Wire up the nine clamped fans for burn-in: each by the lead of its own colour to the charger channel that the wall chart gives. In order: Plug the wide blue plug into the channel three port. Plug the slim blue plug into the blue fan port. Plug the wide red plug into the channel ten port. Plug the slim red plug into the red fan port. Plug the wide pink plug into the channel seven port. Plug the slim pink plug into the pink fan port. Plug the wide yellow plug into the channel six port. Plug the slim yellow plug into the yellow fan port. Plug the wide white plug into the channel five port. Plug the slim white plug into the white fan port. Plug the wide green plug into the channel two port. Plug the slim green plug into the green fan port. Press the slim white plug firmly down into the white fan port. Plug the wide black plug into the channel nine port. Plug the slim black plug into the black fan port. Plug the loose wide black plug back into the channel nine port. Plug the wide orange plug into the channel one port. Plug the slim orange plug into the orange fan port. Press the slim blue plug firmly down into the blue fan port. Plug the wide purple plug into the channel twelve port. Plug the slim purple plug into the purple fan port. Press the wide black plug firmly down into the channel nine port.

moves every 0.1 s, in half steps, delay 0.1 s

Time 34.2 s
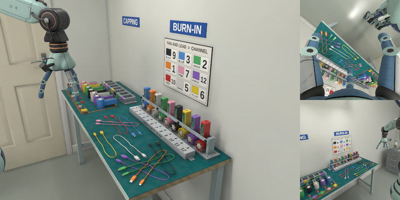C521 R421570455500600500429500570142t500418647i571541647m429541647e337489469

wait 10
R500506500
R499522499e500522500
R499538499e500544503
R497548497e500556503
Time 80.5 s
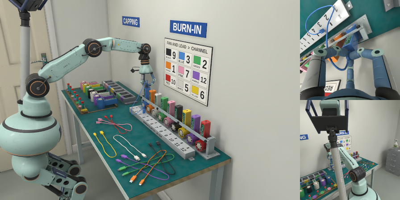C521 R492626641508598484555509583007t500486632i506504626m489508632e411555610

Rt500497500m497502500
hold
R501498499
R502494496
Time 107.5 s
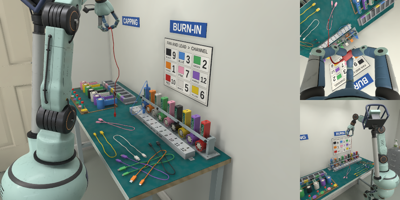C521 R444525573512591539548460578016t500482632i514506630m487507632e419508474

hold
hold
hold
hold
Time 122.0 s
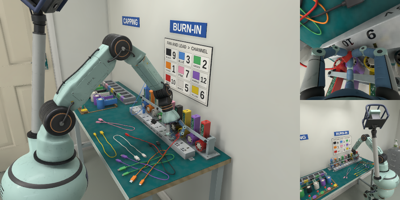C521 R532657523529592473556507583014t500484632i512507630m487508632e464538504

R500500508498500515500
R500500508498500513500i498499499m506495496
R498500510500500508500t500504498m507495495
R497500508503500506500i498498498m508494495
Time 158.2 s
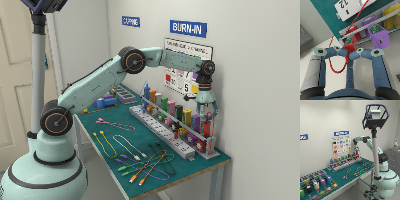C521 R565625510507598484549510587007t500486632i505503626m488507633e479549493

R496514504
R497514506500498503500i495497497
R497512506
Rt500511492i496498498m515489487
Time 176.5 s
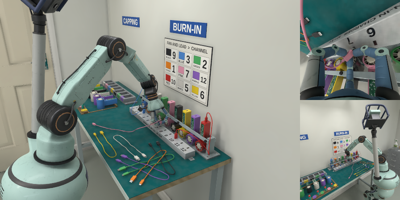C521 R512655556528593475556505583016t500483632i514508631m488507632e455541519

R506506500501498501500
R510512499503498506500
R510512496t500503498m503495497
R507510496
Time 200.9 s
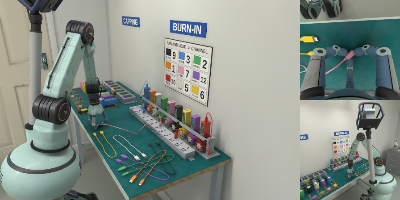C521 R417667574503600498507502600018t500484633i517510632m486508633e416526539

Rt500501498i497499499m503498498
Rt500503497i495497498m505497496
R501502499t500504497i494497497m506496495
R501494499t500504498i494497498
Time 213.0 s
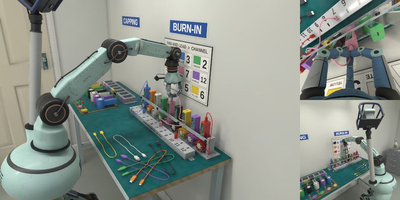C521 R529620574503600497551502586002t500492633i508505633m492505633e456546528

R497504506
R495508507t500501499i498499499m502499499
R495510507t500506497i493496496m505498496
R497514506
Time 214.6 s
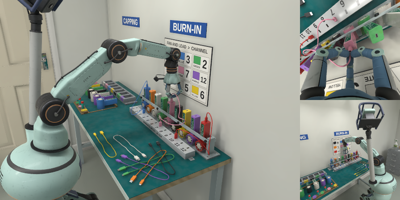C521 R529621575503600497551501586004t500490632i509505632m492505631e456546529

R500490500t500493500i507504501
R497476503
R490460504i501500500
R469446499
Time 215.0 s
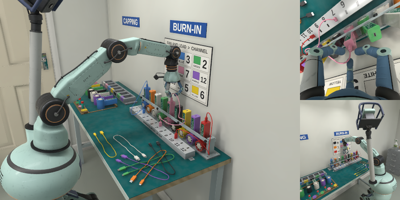C521 R528618575503600497551502586027t500478633i518511633m482510632e456546529

R445438488t500501500
R418448470
R403468453501500501500
R399482438503500503500
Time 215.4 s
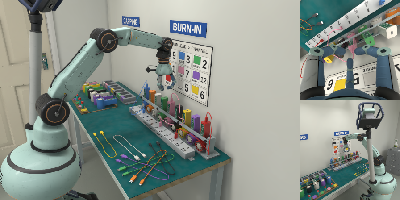C521 R515607571503600497551501586026t500479633i518510633m482511633e446533524

R411490427
R430494409501500504500
R452496395
R478498384
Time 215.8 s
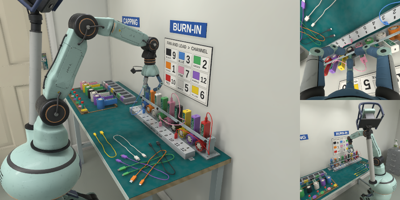C521 R498605557502600499551500586026t500479633i518510633m482511633e428517510

R496500387500500503500
R504500398500500503500
R505500414500500503500
R506500432
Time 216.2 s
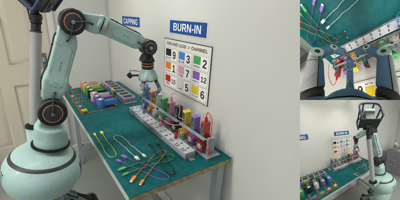C521 R495604533501600500550499586026t500479633i518510633m482511633e420512501

R505500452
R503500473
hold
hold
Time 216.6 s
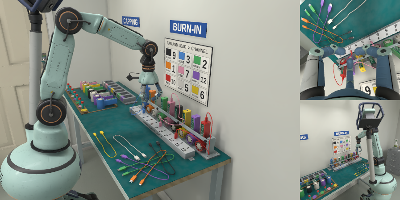C521 R496604522500600500550500586026t500479633i518510633m482511633e418511498

hold
B500501500
B498504500
B496509500
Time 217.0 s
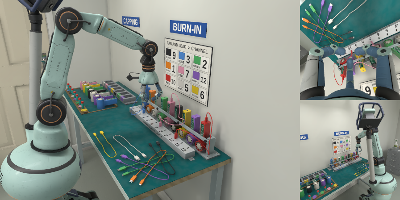C521 R496604522500600500550500586026t500479633i518510633m482511633e418511499

B494515500
B492520500
B490524500
B488528501
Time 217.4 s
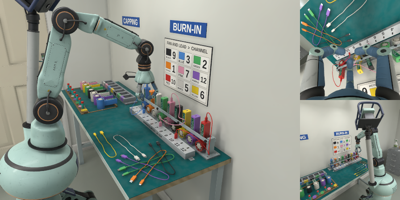C521 R490604527500600500550500586026t500479633i518510633m482511633e413511502

B487531501
B487533500
B486535500
B485537501
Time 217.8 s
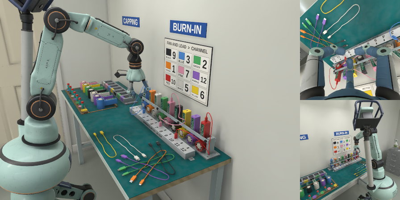C521 R478604536500600500550500586026t500479633i518510633m482511633e402511511

B485537501
B485536500
B485535500
B486534500
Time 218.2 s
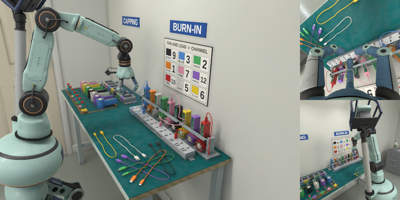C521 R465604547500600500550500586026t500479633i518510633m482511633e389511522

B487532500
B489528501
B490525501
B491521500
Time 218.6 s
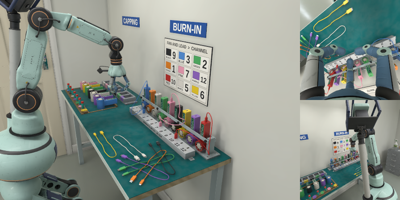C521 R453604556500600500550500587026t500479633i518510633m482511633e377511531

B493517500
B496511500
B498506500
hold
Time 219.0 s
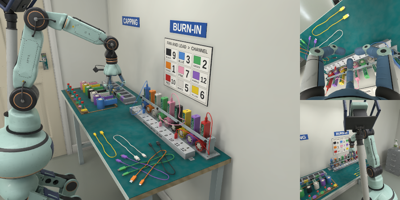C521 R447604561500600500550500587026t500479633i518510633m482511633e370511536

hold
R492518497
R482542492501500501500
R471566489506502503500
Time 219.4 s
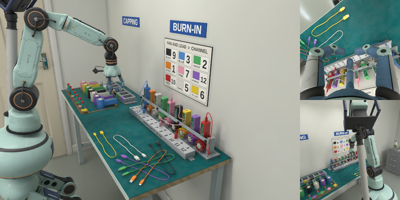C521 R446607560500600500550500587026t500479633i518510633m482511633e370511537

R462582486508502503500
R457598483508502503500
R454608482510502505500
R457614483511502506500
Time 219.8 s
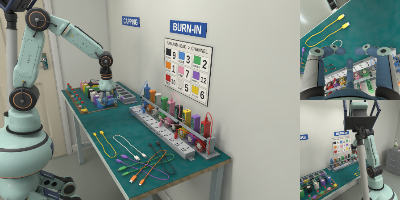C521 R439623557498600505551497586026t500479633i518510633m482511632e372511537

R464612487511502506500
R474604489507502505500
R485588492504502502500
R492566497
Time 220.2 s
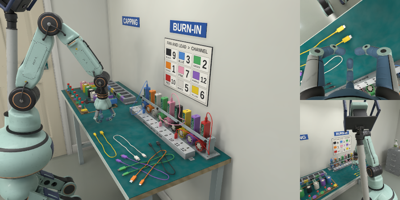C521 R431650555493599512553493585026t500479633i518510633m482511632e384516539

R496546498
R499524501500500500500
R500508500
hold
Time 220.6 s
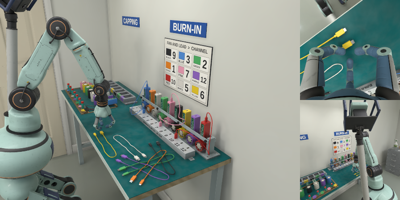C521 R430659554493599513553493584026t500479633i518510633m482511632e392521540

hold
R490522501500488500500
R480542502500478500500
R484540501500484500500
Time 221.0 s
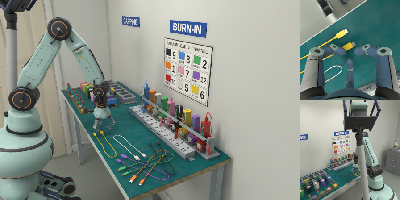C521 R429662554492599512548493587026t500479633i518510633m482511632e393522541

R494528500500494500500
R499518499
R500512500
R500508500
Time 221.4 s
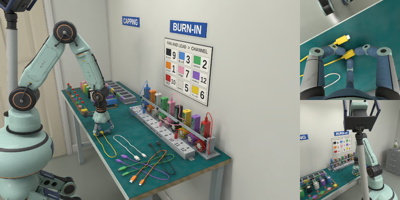C521 R428667554492599512543493590026t500479633i518510632m482511632e398526542

R500506500
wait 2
R500506500t500505500i497498501m504498500
hold
Rm504498500
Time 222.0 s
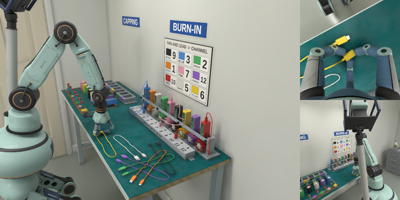C521 R427668555492599512543493590023t500482633i518510631m483510632e399526542

Rt500498500i497498501m504498500
Rm502499500
Rt500500499i500500501m500499500
Rt500503498i498499499m502499498
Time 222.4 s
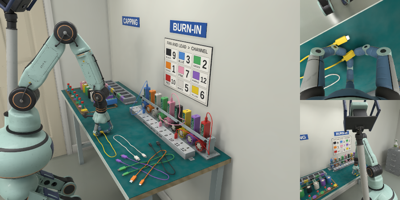C521 R427668555492599512544493590021t500481633i518510631m486508633e399526542

Rt500506498i495498498m505497497
R501506499t500505498i494497498m505496497
hold
Rm505496497
Ri496498500
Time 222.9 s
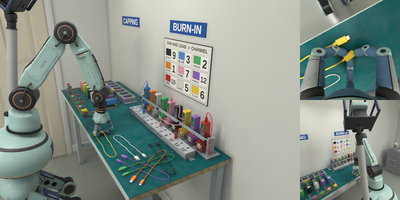C521 R427668555492599512544493590018t500483632i516509630m487508632e399526542

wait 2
R501500499
R501494499
R501482499
R500470500i499499499m503496497
R500466500t500502499i500499500m502496498
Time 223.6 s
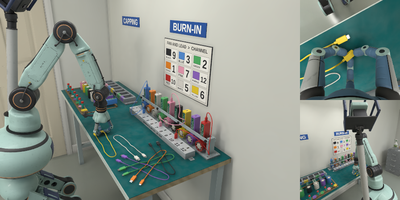C521 R428667554492599512544493590017t500483632i515509631m487508632e397525542

R500466500
R500474500i499500500
hold
hold
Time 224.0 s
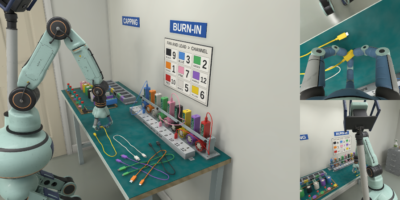C521 R428659554492599512544493590017t500483632i516508631m487508632e392521541

hold
R500480500499500499500t500503498i499499499m503496497
R500458500497500497500
R504434502495502494500i498499499m503495497
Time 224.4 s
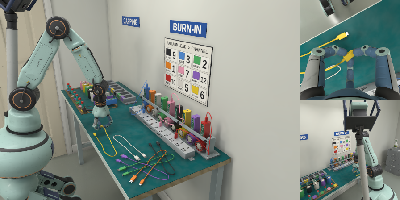C521 R428657554492599512544493590017t500483632i515509631m487508632e390520540

R515418502492502494500
R542416502489504491500t500504498i498499499
R573428503486504488500i497498499m504495497
R597454506485504487500t500505497i497498498m505495496
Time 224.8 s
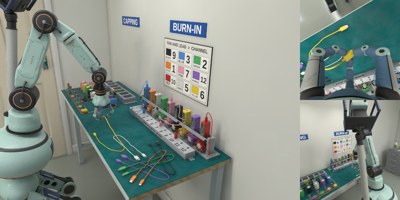C521 R430643554496600507544495589017t500483632i515508631m487507632e378514538

R610482505484504485500m505494496
R617498506482504484500i497498498
R616504511484504482500
R615510516484504482500
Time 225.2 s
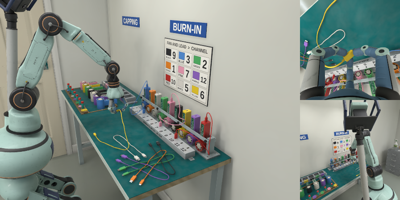C521 R452635555507600496547501588017t500483632i515508631m487507632e385518541

R612514522484504482500
R611520529487504482500
R610524534487504482500
R605534537489502485500
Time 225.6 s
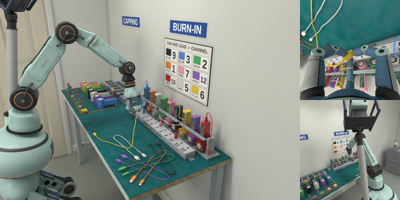C521 R480637559519597482551506586017t500483632i515508631m487507632e400528547

R599544537491502487500
R579554530
R556558522
R532554514
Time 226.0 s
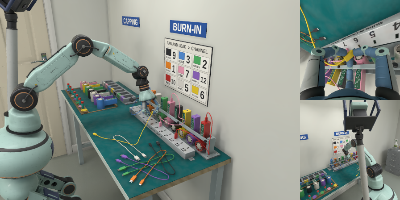C521 R501646566525593475554508584017t500483632i515508631m487507632e414545554

R517544509
R507526505i498499499m503494497
Rt500504498i499499499m502495498
hold
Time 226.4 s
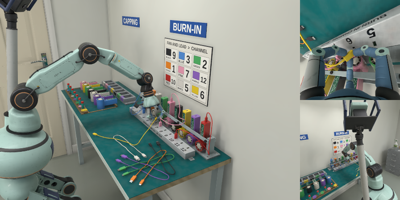C521 R506654568526593475554507584017t500483632i515508631m487507632e419553556

hold
R504506496501498501500
R510512493503496503500
R510514493
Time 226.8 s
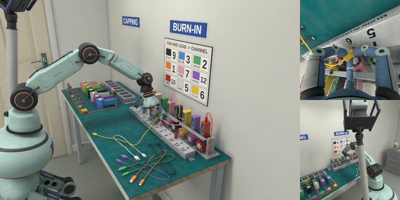C521 R506655568526593476553507585017t500483632i515508631m487507632e419554556

R507510496500500503500
R503506497498500504500t500503498i500499499m503496497
R499504499495500507500t500503499i499500500
R497502500494500511500i499500500m505496497
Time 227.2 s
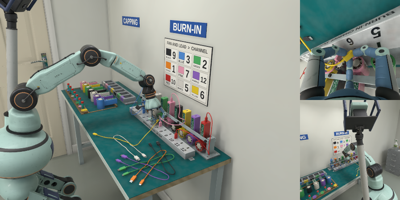C521 R508657567524594477552508585017t500483632i514508630m486507632e421556555

R497500506491500514500t500504498i498499499m505496496
R498498510491500514500i498498499m506496496
R498496513492500512500
R495498513495500510500i498499499
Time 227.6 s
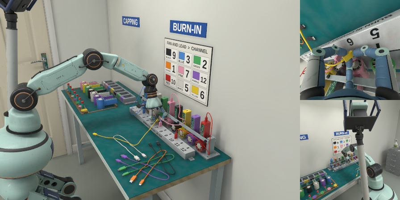C521 R507657567515595471551517584017t500483632i514508630m486506632e423562557

R495498513497500506500
R495498513
R495498513
Ri501500500m505496497
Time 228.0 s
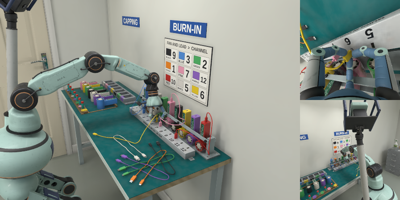C521 R506656570511594469550522584015t500483632i512507629m486507632e424565559

Ri500499500
R499502501m506496496
Ri499500500
Rt500505498i498500499m507495495
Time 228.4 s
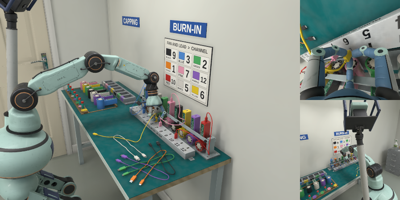C521 R506656571511594469550522584015t500483632i512506629m486507632e424565559

R500502500t500508496i494497496m511492492
R500504500t500509495m512492491
R501504501501494501500t500510495i494496496m513490490
R500506500501490501500i497498498
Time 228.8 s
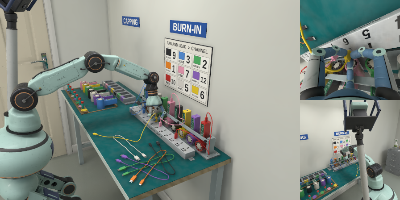C521 R506656571511594469550522584011t500484632i508504626m487508632e424565559

R497506500500496500500i498499500
R496508501500506500500
R497510500500512500500
R499510501499514501500
